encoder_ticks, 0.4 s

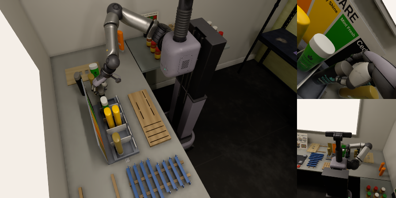R joints 118 36 56 120 -120 -60 94, 489 -39 150, 1 1 -100, 100 1 1, 28, tips 13 19 104, 20 59 105, 6 60 105, -8 36 46. Torso joints 812. Base. Camera 495 666 955, -24 -55 -80, -93 37 1
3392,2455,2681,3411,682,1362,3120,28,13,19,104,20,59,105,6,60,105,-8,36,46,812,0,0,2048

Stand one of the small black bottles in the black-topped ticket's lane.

3392,2455,2681,3411,682,1362,3119,34,13,15,104,20,63,105,6,63,105,-8,35,47,812,0,0,2048
